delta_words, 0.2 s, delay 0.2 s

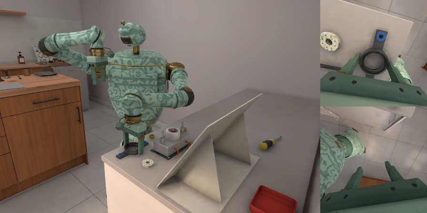R -296 198 957, 0 100 1, -25 1 -97, 65. L -102 432 723, -1 100 1, -76 -1 66, 78. Base. Camera 447, 1 32 95, 100 -2 0

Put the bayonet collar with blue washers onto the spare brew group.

R right 0 L up 2 away 1 close 10 B500500500
